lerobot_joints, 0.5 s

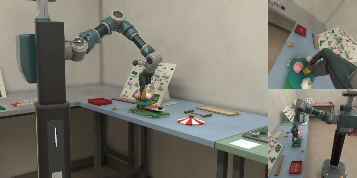R joints 139 49 88 108 89 82 29, 113 -573 131, 5 2 -100, 99 -13 5, 0, tips 26 43 121, 20 51 125, 8 55 125, -11 43 56, -22 42 51. Torso joints 655. Base. Camera -1556 308 424, 89 -44 -15, -44 -90 0
{"j1.pos": 139.1, "j2.pos": 49.4, "j3.pos": 87.6, "j4.pos": 108.3, "j5.pos": 88.8, "j6.pos": 82.3, "j7.pos": 28.6, "grip.pos": 0, "thumb_x.pos": 26.3, "thumb_y.pos": 43.1, "thumb_z.pos": 121.5, "index_x.pos": 19.7, "index_y.pos": 51.0, "index_z.pos": 124.9, "middle_x.pos": 8.2, "middle_y.pos": 54.5, "middle_z.pos": 124.6, "ring_x.pos": -10.5, "ring_y.pos": 43.1, "ring_z.pos": 55.7, "little_x.pos": -22.0, "little_y.pos": 41.8, "little_z.pos": 50.6, "t1.pos": 654.8, "forward.pos": 0.0, "left.pos": 0.0, "turn_left.pos": 0.0}

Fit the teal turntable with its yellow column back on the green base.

{"j1.pos": 139.1, "j2.pos": 48.9, "j3.pos": 86.5, "j4.pos": 108.3, "j5.pos": 88.4, "j6.pos": 82.8, "j7.pos": 28.9, "grip.pos": 0, "thumb_x.pos": 20.3, "thumb_y.pos": 67.6, "thumb_z.pos": 108.3, "index_x.pos": 19.5, "index_y.pos": 35.3, "index_z.pos": 116.9, "middle_x.pos": 4.8, "middle_y.pos": 38.9, "middle_z.pos": 115.4, "ring_x.pos": -10.8, "ring_y.pos": 43.4, "ring_z.pos": 55.6, "little_x.pos": -21.5, "little_y.pos": 41.6, "little_z.pos": 50.9, "t1.pos": 655.5, "forward.pos": 0.0, "left.pos": -0.1, "turn_left.pos": 0.0}
